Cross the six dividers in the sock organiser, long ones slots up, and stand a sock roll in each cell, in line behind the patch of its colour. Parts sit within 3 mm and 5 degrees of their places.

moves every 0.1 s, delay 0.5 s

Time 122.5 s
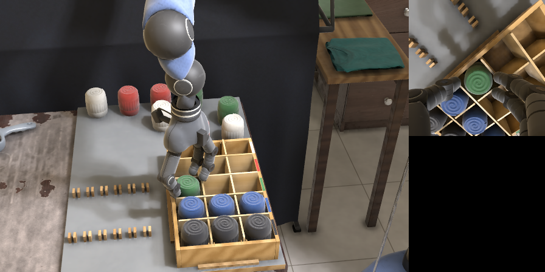C538 R490716494499600500563501578056t500460677i515538678m485538678e491579590

Rt500505500i500495500m500495500
Rt500505500i500495500
Rt500502500i500499500m500499500
Rt500504498i500498499m500498499
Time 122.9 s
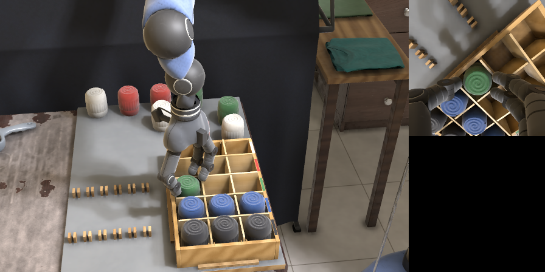C538 R490716495499600500564501577048t500464677i515534678m485534678e491578590

Rt500505498i500497499m500497499
Rt500506498i500495499m500495499
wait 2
R502498500
R502498499
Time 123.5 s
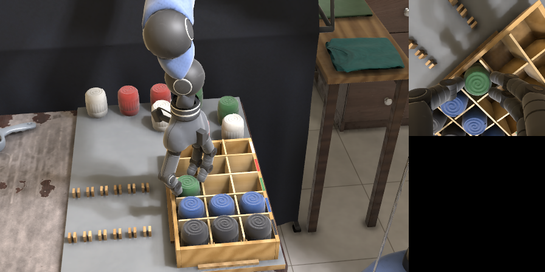C538 R490716495499600500564501577043t500467677i515532678m485532678e491578590

R502498499
R502498499t500504499i500497499m500498499
Rt500501500i500499500m500499500
R502498500t500499500i500501500m500501500
Rt500498500i500503500m500502500
Rt500496500i500504500m500504500
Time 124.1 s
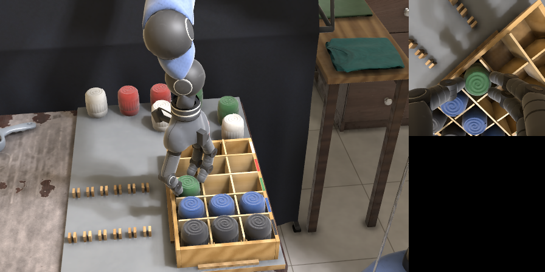C538 R490716494499600500564501577041t500468676i515531678m485531678e491579590

Rt500495500i500505500m500505500
Rt500495500i500505500m500506500
Rt500496500i500504500
hold
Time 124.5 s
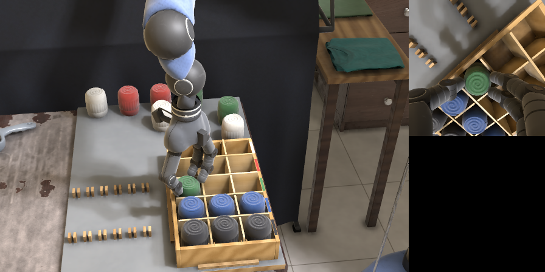C538 R491716494499600500564501577043t500466676i515532678m485532678e491579590

hold
hold
hold
R502487502
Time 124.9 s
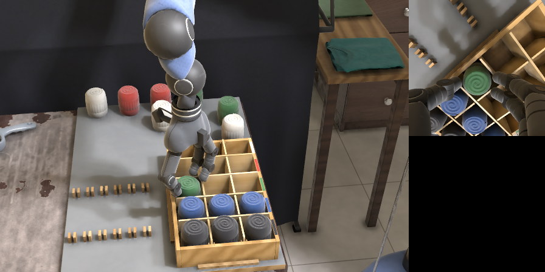C538 R491716494499600500564501577055t500460676i515538678m485538678e491579590

R502477506
R501477522
R502484540
R502492551
R501498554
R501501555
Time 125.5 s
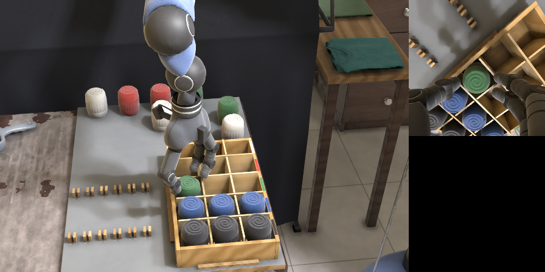C538 R491711495499600500564501577056t500460676i515539678m485539678e491576592

R502501554
R501501554
R501501554
R502501554
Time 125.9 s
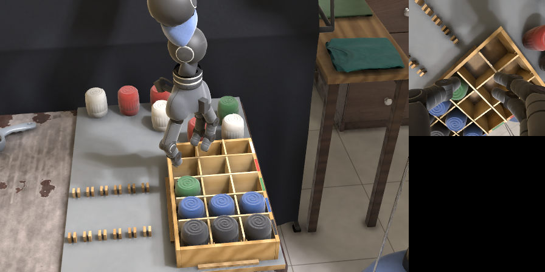C538 R491707516498600500564501577056t500460676i515539678m485539678e497567610

R502501554
R501501554499500500500
R501501555e521477526
R502501555e521479524
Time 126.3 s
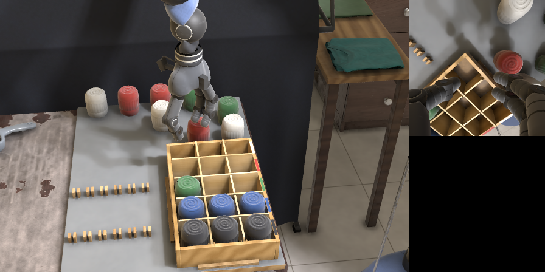C538 R491709540498600501563501577056t500460676i515539678m485539678e506557626

R502501554
R502501552
R501501548
R501501538
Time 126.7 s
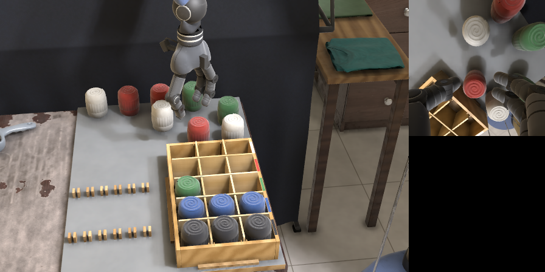C538 R491710564499600500563501577056t500460676i515539678m485539678e515546638

R501499525
R501499513
hold
hold
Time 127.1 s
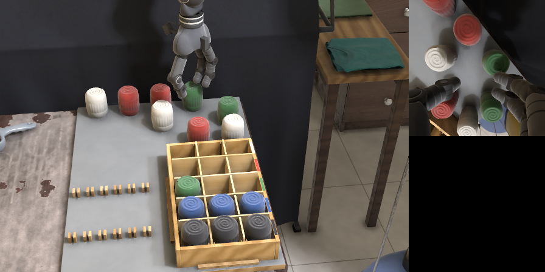C538 R492711588499600500563501577056t500460676i515539678m485539678e523536646

hold
hold
hold
R501498499
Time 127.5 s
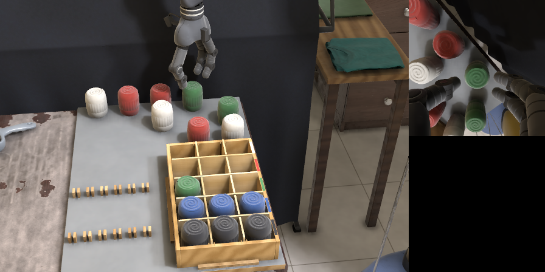C538 R491711595499600500563501577056t500460676i515539678m485539678e525533647

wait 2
R501499500
hold
R501500500
R501507500
R500514500
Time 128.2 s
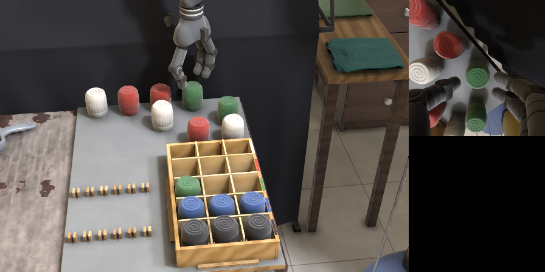C538 R491711594498600500563501577056t500460676i515539678m485539678e525533647

R500515500
R502511500501500500500t500504500i500496500m500496500
R502505501t500505500i500495500m500495500
R502501500i500495500
Rt500505500i500495500m500495500
Rt500501500i500499500m500499500
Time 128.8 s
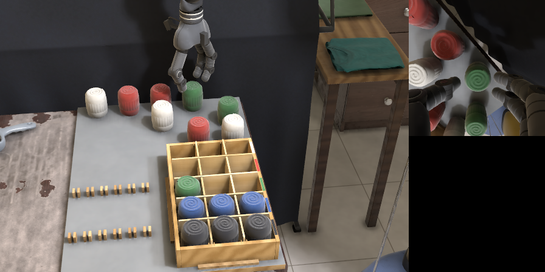C538 R491716594499600500563501577056t500460676i515539678m485539678e522537645

R501499500t500504499i500497499m500498499
hold
R501498500t500505499m500497499
R501494500i500497500e503500504
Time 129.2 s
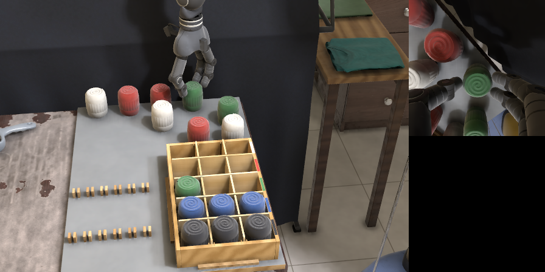C538 R491719594499600501563500577049t500463677i515535678m485535678e521538644

R501487499
R502476498
R503467495
R504462480
R507464466
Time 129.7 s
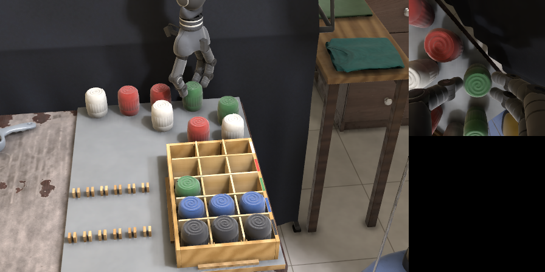C538 R491718595499600501563500577047t500465676i515534678m485534678e521538645

R508474455
R508484449e487517490
R509492445e482524486
R509496445500499500500i500496499m500497500
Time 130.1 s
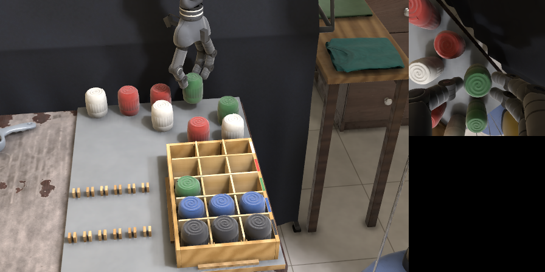C538 R491707592498600501563501577047t500465676i515534678m485534678e526532649

R510498445
R511500445
R511500446
R510500446
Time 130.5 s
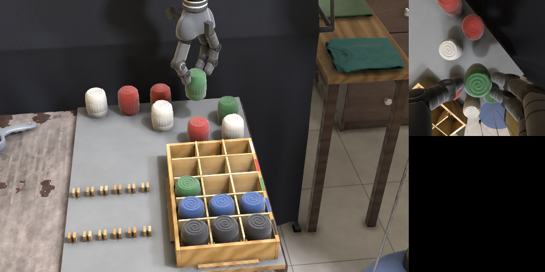C538 R495697572498600500563501577046t500465676i515534678m485534678e522537645

R511500447
R510500447
R510500446
R510500446
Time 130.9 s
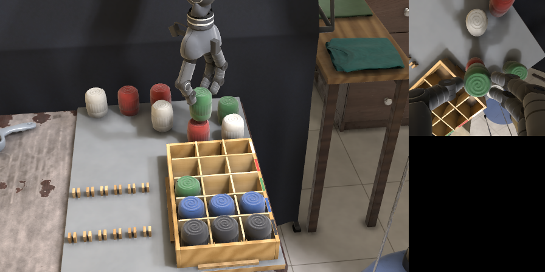C538 R498697548498600500563501578046t500465676i515534678m485534678e511549633

R510500448e481524455
R509500452e484521457
R508499462500500501500
R507500476
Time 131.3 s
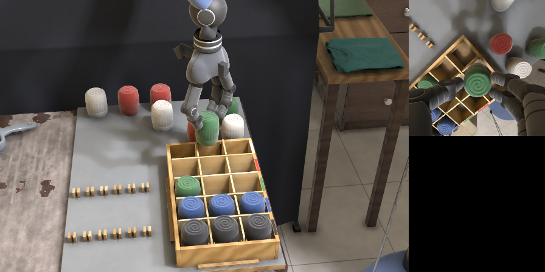C538 R502698524499600500563501578046t500465676i515533678m485533678e500563617

R504499488
hold
hold
hold
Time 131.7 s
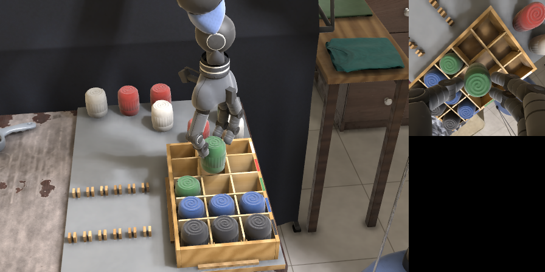C538 R506699501499600500563501578045t500465676i515533678m485533678e493573599

R502505498
R503512497
R503518498
R502522500
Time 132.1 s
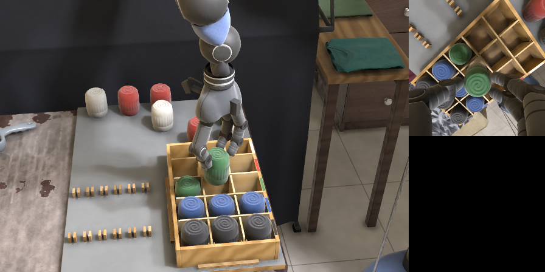C538 R507699497498600500563501578045t500465676i515533678m485533678e492575596

R502523500
R502521501499500500500
R501515500
R501509500
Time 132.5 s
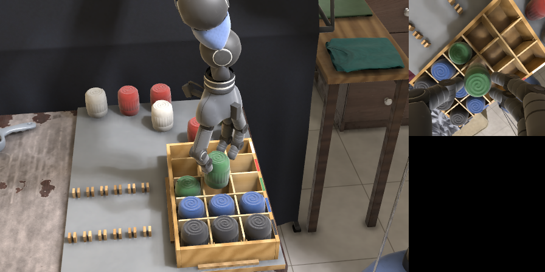C538 R507703496498600500563501578045t500465676i515533678m485533678e492577593

R502505500500500500500t500501500i500499500m500499500
Rt500499500i500501500m500501500
R501499500t500498500i500502500m500502500
Rt500496500i500504500m500504500
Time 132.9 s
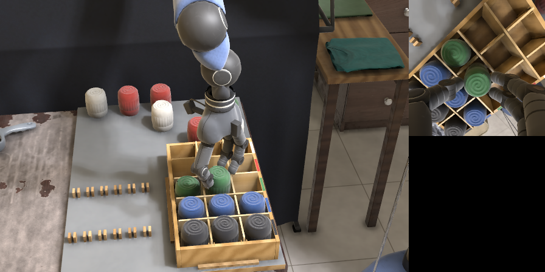C538 R507714496499600500563501578045t500466676i515533678m485533678e492581592

Rt500496500i500505500m500505500
Rt500496500
R501497500
R501488501
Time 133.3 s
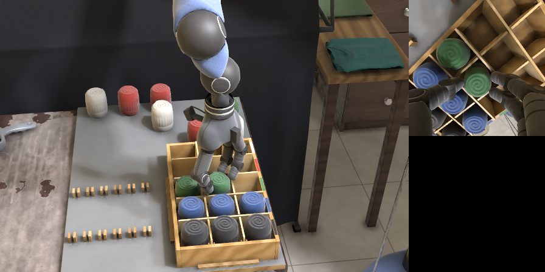C538 R507716496499600500563501578047t500465677i515534678m485534678e492582592

R502480505
R504479520
R505484536
R506492546
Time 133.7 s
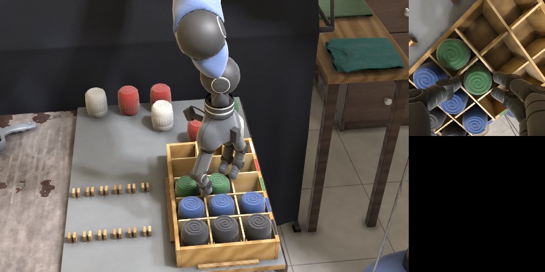C538 R507716496499600500563501578056t500460677i515538678m485538678e492582592

R506498550
R506501550
R506501549
R506501549
